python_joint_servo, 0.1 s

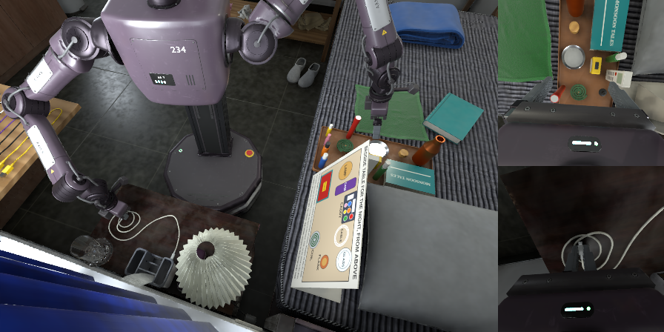R joints 31 56 -65 97 -64 -32 136, 371 -274 19, 2 0 -100, 36 93 0, 9. L joints 30 142 -98 116 -18 6 -30, 66 655 253, 7 28 -96, 97 -26 0, 110. Torso joints 507. Base. Camera 697 243 973, -51 -4 -86, -5 100 -1
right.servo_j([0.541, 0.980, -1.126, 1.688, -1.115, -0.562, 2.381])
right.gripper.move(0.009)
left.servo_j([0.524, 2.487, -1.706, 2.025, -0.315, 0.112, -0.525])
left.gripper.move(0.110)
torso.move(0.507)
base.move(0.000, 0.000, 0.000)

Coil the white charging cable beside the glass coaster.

right.servo_j([0.483, 0.985, -1.094, 1.734, -1.124, -0.583, 2.612])
right.gripper.move(0.000)
